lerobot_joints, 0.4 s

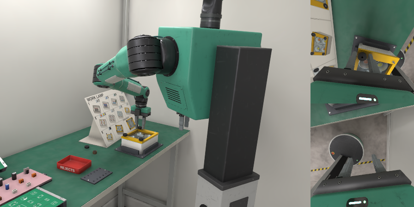R joints 66 45 -99 135 -120 85 63, 345 -151 180, 0 0 -100, 50 -87 0, 56. L joints 73 1 -103 59 81 -70 5, 640 -56 96, 0 0 -100, -83 -55 0, 33. Torso joints 799. Base. Camera -737 696 635, 83 -51 -24, -51 -86 6
{"right_j1.pos": 66.0, "right_j2.pos": 44.7, "right_j3.pos": -98.6, "right_j4.pos": 134.8, "right_j5.pos": -120.4, "right_j6.pos": 84.7, "right_j7.pos": 62.8, "right_grip.pos": 51, "left_j1.pos": 72.6, "left_j2.pos": 1.5, "left_j3.pos": -102.6, "left_j4.pos": 59.2, "left_j5.pos": 80.7, "left_j6.pos": -69.8, "left_j7.pos": 4.8, "left_grip.pos": 30, "t1.pos": 799.0, "forward.pos": 0.0, "left.pos": 0.0, "turn_left.pos": 0.0}

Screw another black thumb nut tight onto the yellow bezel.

{"right_j1.pos": 65.9, "right_j2.pos": 44.7, "right_j3.pos": -98.6, "right_j4.pos": 134.7, "right_j5.pos": -120.4, "right_j6.pos": 84.7, "right_j7.pos": 62.8, "right_grip.pos": 51, "left_j1.pos": 71.7, "left_j2.pos": 1.7, "left_j3.pos": -100.9, "left_j4.pos": 59.3, "left_j5.pos": 79.3, "left_j6.pos": -70.6, "left_j7.pos": 55.5, "left_grip.pos": 30, "t1.pos": 799.5, "forward.pos": 0.0, "left.pos": 0.0, "turn_left.pos": 0.0}
